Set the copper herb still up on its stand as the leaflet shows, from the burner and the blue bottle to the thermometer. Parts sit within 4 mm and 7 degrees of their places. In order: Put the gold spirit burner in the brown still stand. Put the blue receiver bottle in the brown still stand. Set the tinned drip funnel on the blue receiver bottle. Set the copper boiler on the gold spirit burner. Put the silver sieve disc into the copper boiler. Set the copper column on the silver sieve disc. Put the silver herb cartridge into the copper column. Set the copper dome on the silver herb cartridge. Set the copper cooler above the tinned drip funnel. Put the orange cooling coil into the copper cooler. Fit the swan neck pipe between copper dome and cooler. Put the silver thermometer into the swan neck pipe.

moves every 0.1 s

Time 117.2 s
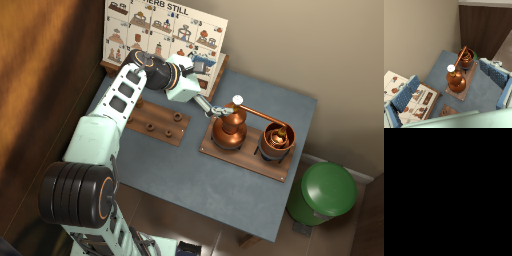C569 R521735373571568521528500404138e459646283

hold
hold
hold
hold
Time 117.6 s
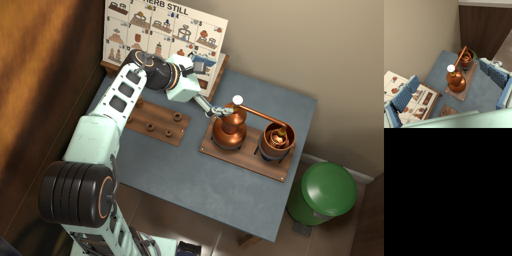C569 R521735373571568520528500404138e459646283

hold
hold
hold
hold
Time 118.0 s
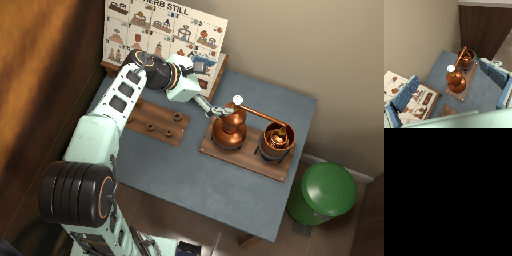C569 R521735373571568520528500404138e459646283

done
